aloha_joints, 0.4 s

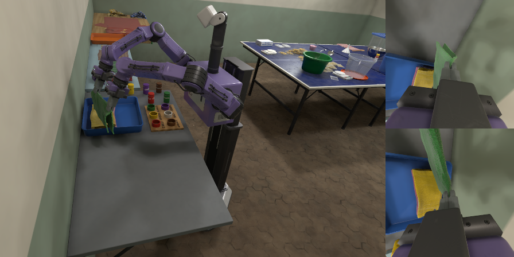R joints 140 25 40 86 -39 -63 -44, 633 -170 1021, 41 7 -91, 89 16 42, 4. L joints 130 9 58 80 87 82 -42, 599 25 1021, 41 7 -91, 89 16 42, 4. Torso joints 663. Base. Camera 727 1059 1632, -41 -72 -57, -90 42 11
[2.271, 0.162, 1.019, 1.388, 1.511, 1.434, -0.741, 0.04, 2.437, 0.443, 0.693, 1.500, -0.673, -1.098, -0.760, 0.05, 0.663, 0.000, 0.000, 0.000]

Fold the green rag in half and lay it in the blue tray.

[2.271, 0.167, 1.019, 1.392, 1.510, 1.431, -0.744, 0.01, 2.438, 0.441, 0.692, 1.500, -0.673, -1.099, -0.756, 0.03, 0.664, 0.000, 0.000, -0.177]
